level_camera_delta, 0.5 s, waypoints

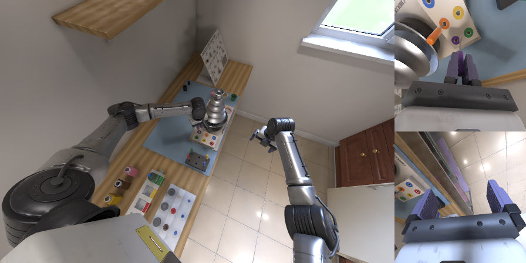R 335 632 266, 0 100 0, 77 0 -64, 94. L 9 679 401, 3 100 1, -92 3 -40, 12. Base. Camera 1663, 0 88 47, 100 0 0

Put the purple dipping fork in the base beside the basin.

R500500500 L501500522501505500488
